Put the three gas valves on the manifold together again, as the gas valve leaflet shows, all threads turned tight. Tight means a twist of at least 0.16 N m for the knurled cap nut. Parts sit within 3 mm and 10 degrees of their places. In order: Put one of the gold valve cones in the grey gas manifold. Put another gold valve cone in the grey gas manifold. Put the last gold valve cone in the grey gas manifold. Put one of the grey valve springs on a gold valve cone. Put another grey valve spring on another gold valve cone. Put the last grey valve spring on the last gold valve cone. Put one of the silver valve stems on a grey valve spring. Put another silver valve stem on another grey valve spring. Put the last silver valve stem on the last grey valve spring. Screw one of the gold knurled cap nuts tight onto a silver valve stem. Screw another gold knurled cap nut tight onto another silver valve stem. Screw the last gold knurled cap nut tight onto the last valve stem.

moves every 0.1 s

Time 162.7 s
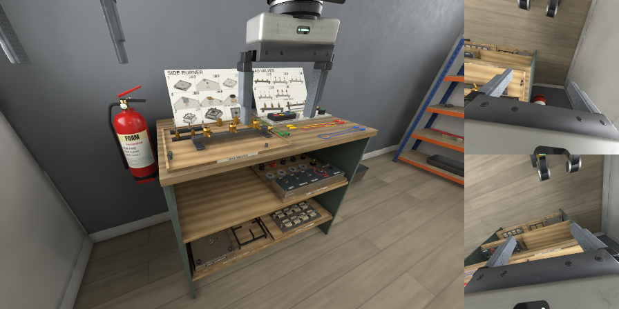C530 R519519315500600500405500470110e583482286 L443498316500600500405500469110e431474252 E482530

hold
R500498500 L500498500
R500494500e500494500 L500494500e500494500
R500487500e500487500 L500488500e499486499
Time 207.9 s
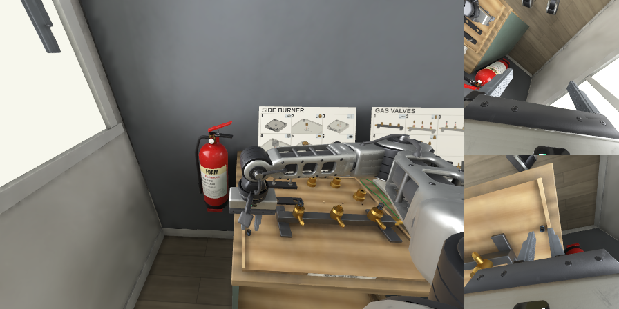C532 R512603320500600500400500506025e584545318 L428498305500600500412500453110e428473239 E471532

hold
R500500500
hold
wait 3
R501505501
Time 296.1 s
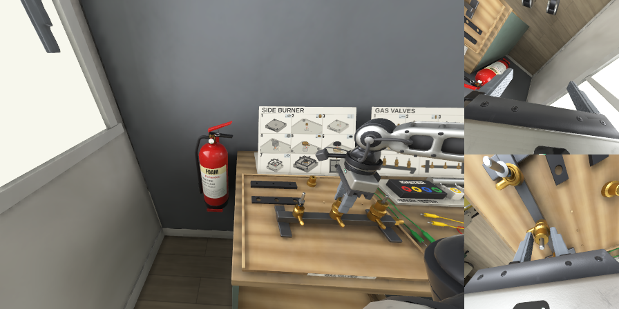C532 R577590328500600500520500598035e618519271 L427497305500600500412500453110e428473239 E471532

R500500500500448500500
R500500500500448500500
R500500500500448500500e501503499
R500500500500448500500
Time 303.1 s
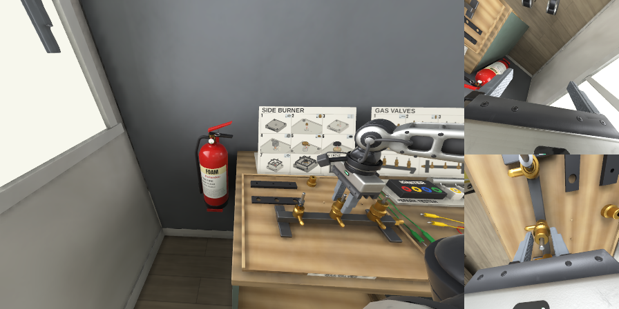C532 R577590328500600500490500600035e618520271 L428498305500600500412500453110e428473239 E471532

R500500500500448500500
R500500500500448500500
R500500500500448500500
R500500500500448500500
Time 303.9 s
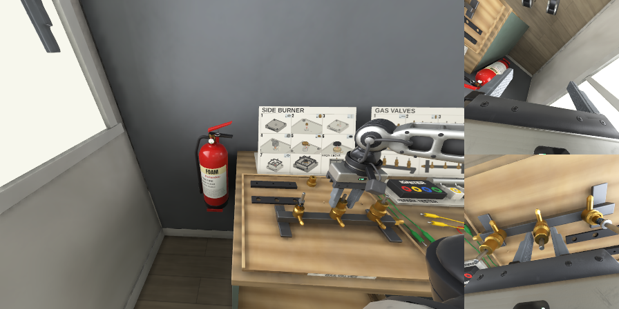C532 R577590328500600500400500503035e618520271 L428497305500600500412500453110e428473239 E471532

R500500500500488500500
hold
hold
R500500500500500500481
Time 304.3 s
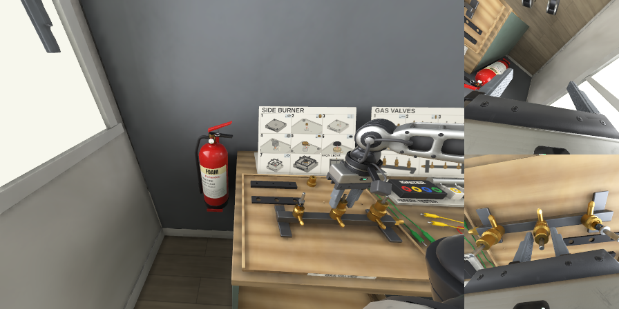C532 R577590328500600500400500496035e618520271 L428497305500600500412500453110e428473240 E471532

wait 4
R500500500500500500491
hold
hold
R500500500500522500500
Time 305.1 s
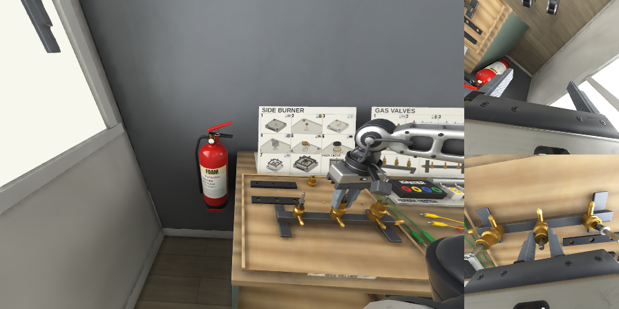C532 R577590328500600500400500500024e618520271 L428497305500600500412500453110e428473240 E471532

R500500500500545500500
R500500500500552500500e500501500
R500500500500552500500
R500500500500552500500
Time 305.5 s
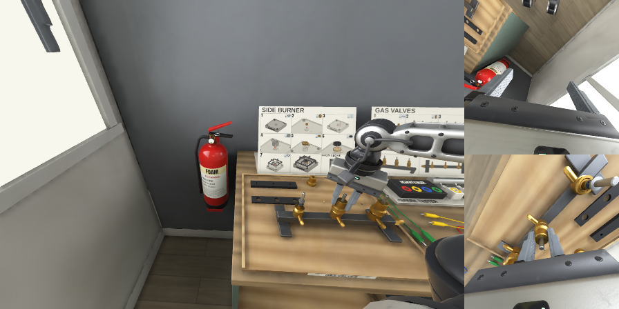C532 R577590328500600500430500571024e618520271 L428497305500600500412500453110e428473240 E471532

R500500500500552500500
R500500500500552500500e501501499
R500500500500552500500
R500500500500552500500
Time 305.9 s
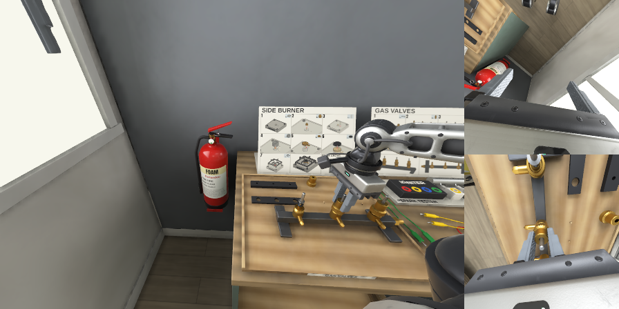C532 R577591328500600500501500600024e618520271 L428498305500600500412500453110e428473239 E471532

R500500500500553500500
R500500500500553500500
R500500500500552500500
R500500500500552500500e501502499
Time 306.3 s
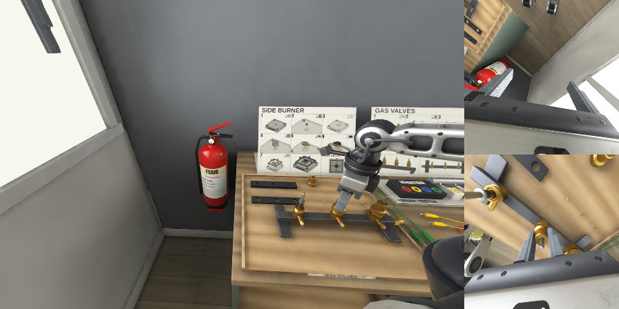C532 R577591328500600500565500576024e618518271 L428498305500600500412500453110e428473239 E471532

R500500500500552500500
R500500500500552500500
R500500500500553500500
R500500500500553500500
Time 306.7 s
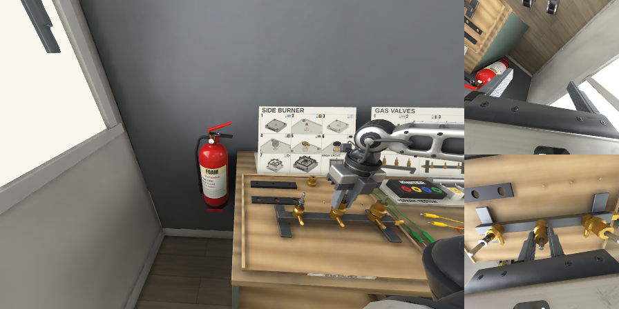C532 R577591328500600500600500496024e618518271 L428498305500600500412500453110e428473239 E471532

R500500500500552500500
R500500500500552500500e500500500
R500500500500552500500
R500500500500552500500
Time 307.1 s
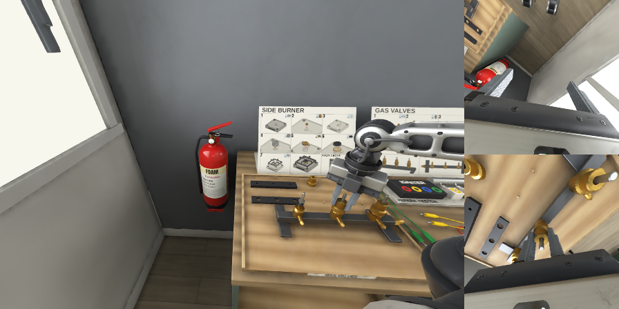C532 R577591328500600500567500426024e617518271 L428497305500600500412500453110e428473239 E471532

R500500500500552500500e500499500
R500500500500552500500
R500500500500553500500
R500500500500553500500e500500500
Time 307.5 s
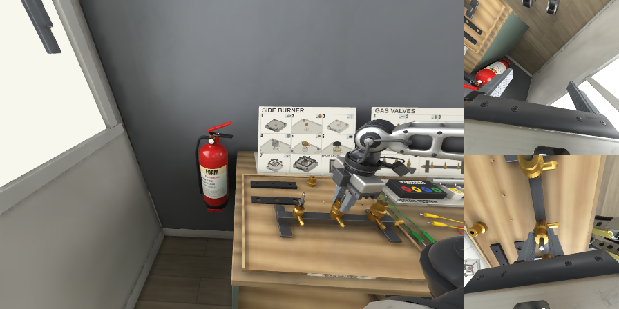C532 R577591328500600500494500400024e617517271 L428498305500600500412500453110e428473239 E471532

R500500500500550500500
R500500500500538500500
R500500500500525500520
R500500500500512500500
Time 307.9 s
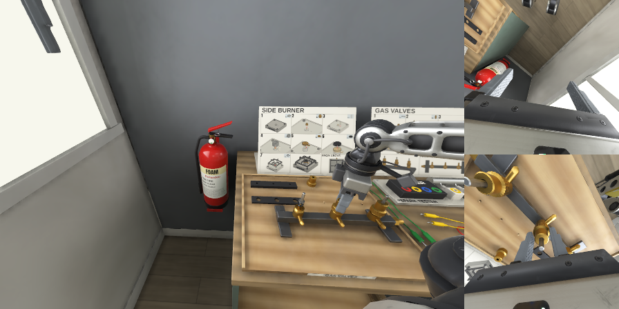C532 R577591328500600500446500416044e617517271 L428498305500600500412500453110e428473239 E471532

hold
hold
R500500500500496500500
R500501500500478500500
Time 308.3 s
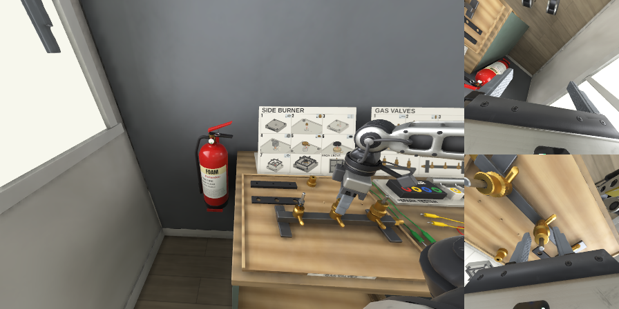C532 R577591328500600500451500413044e617516272 L428498305500600500412500453110e428473239 E471532

R500501500500459500500
R500501500500450500500e501505500
R500501500500448500500
R500501500501448500500
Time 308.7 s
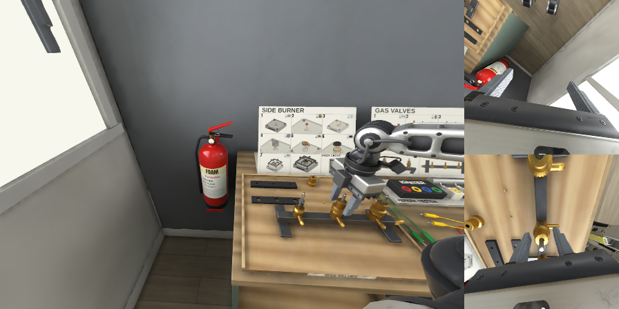C532 R577591328500600500515500401044e617518271 L428498305500600500412500453110e428473239 E471532

R500501500500448500500
R500501500500448500500
R500501500500448500500
R500501500500448500500e501504500
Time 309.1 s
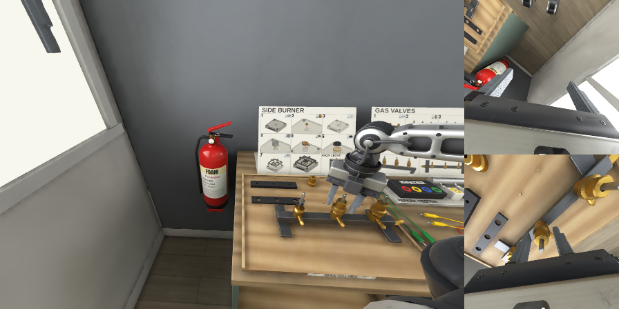C532 R577592328500600500586500449044e617517272 L428498305500600500412500453110e428473239 E471532

R500501500500448500500
R500501500500448500500
R500501500500448500500
R499501500500448500500
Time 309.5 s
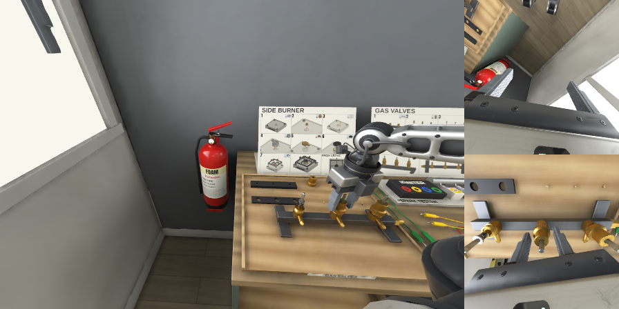C532 R577592328500600500597500526044e617518272 L428498305500600500412500453110e428473239 E471532

R500501500500448500500e501503499
R500501500500447500500
R500501500500448500500
R500501500500448500500
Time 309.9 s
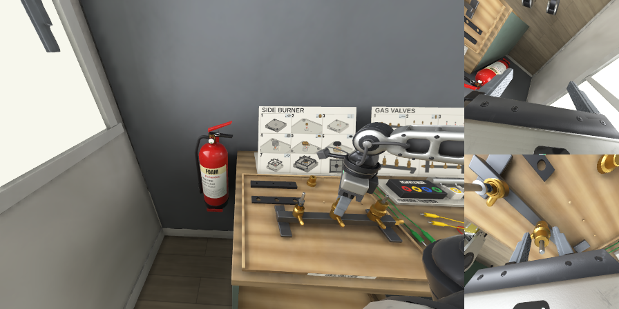C532 R577593328500600500549500587044e617519272 L428497305500600500412500453110e428473240 E471532

R500501500500448500500
R500501500500448500500e501503500
R500501500500448500500
R500501500500448500500
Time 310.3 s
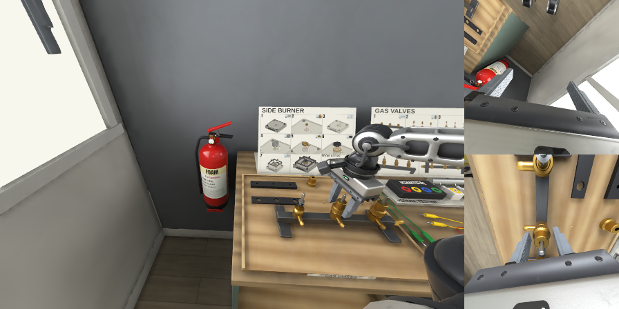C532 R577593328500600500472500596044e618520272 L428498305500600500412500453110e428473239 E471532

R500501500500448500500
R500501500500448500500
R500501500500448500500e501504499
R500501500500448500500
